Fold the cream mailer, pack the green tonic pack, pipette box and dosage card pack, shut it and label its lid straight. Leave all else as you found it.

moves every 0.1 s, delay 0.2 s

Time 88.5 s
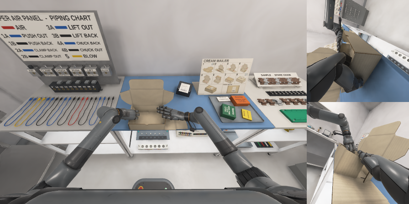C548 R520658349441580506428444541028t557603574i533643597m506653601r478643598e586613255 L459653353496582557400495500021t517468622i526428624m506432624r486434621e405614246 E500549

Lt501486496i499511498r500502500
Rr500499502 Lt502485495m500506498
Lt502484495i499512497m500507498r500502500
Lt502483494i499513497m500508498
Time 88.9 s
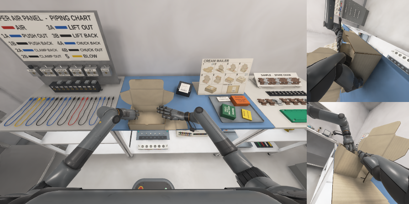C548 R520658349441580506428444541028t557603574i533643597m506653601r478644597e586613255 L459653353496582558400495500019t517467622i526430624m506433624r486436621e405614246 E500549

Rr500498502 Lt502482494i499514497
Lt502480493i499514496m500508497r500501500
Rr500498503 L500500500
Rt499501500r501496505 L500500499t503478492i499515496m500509497
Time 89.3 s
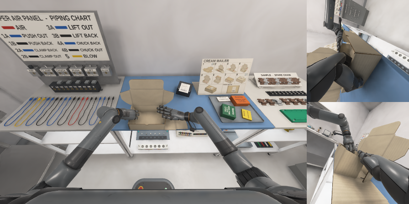C548 R520658349441580506428444540028t557603574i533643597m506653601r478646596e586613255 L459653353496582558400495500018t517467622i526430625m506434625r486437621e405614246 E500549

Rr501496505 Lt503477491i499515496r500501500
Rt501500500r501495506
hold
Rt501499500r501497504 Lt502484494i499510497m500506498r500501500
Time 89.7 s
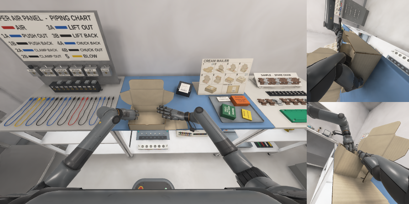C548 R520658349441580506428444541028t557604574i533643597m506653601r478645596e586613255 L459653353496582558400495500016t517466622i525432624m506435624r486438621e405614246 E500549

R501504500t501499500r501496504 Lt502486495i499509498
Rt499500500 Lt502483494i499510497m500506498
Lt501486495i499508498m500505498
Rt499501500 Lt502483494i499510497m500506498
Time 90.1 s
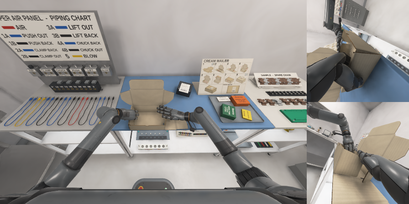C548 R520658349441580506428444541029t558603574i533643597m506653601r478644598e586613255 L459653353496582558400495500014t517465622i525433624m506436624r486439621e405614246 E500549

R501504500499500500500 Lt502479491i499512496m500507497
R501506502502500500500t501500500 Lt503478491i499513496
R501506503503500499500 L500500500500500499500t503477491i499513496m500508497r500501500
R501506501501500499500t502499500 L499499500500500495500r500504499
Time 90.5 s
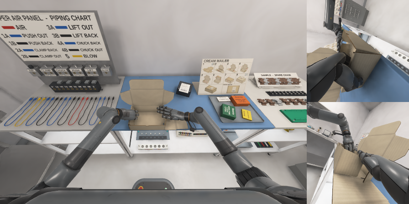C548 R520658349440580507428443540028t558604574i533643597m506653601r478643598e585614255 L459653353496582558400495500013t517465622i525434624m506437624r486439621e405614246 E500549

L499499500500500491500r500505498
R501505499t502499500 L499499500500500490500m500508498
L499499499500500489500t503480492r500505498
Rr500499502 L499499499500500489500i500506499m500507498
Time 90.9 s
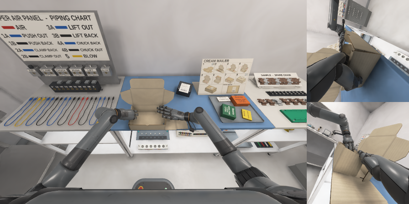C548 R520659350441580509428442539028t557604574i533643597m506653601r478643598e585614255 L459652352502582558400502500006t517462621i525439623m506439623r486439621e404614245 E500549

L499498500500499489500t504480492i500507499m500508497e502502495
Rt503499501r500499502 L498498500500499489500r501507497
Rr500498502 L498499500500500491500
Rr500499502 Lm500509496
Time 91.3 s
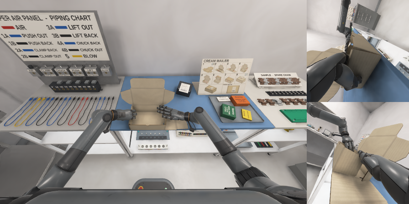C548 R520658350441580509428442539028t557604574i533643597m506653601r478645596e585614255 L458652352515581557402518500004t516461621i525441623m506439624r486437622e404614242 E500549

Rt503499500r501496504 L499500501500499498500r501510496
Rt502499500r501496504
Rr500498502
Rt503499500r500498502
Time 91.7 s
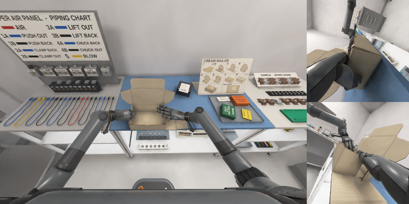C548 R520658350440580510428442538028t558603574i533643597m506653601r478645596e585614255 L458651352521579557403525500004t516461621i525441624m506439625r486435622e404614242 E500549

Rt501499500
Rt502499500 L499501501t505484494i500503498m500509496r500506498
L500506501500499501500t505488496i500501499m500508496
Rr500498502 L500510501500499503500t505491497i500500499m500507497r500507497
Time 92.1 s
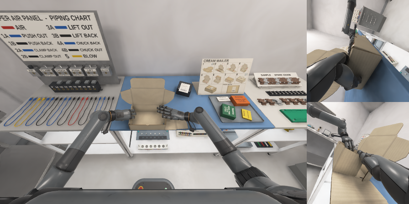C548 R520658350440580509428442539029t559603574i533643597m506653601r478643598e585614255 L458651352521580557403525500004t516460621i525441624m506439625r486435622e404614242 E500549

Rt502499500 L501511501500500503500t504492498i501500500r501509497
Rt502499500r500499501 L501512500500500503500t504493498i500499500m500506497r500507497
Rt502499500 L501516500500499503500t504493498r500506498
Rt502499500 L501517500499499503500t503494498i500503499m500504498r500504499
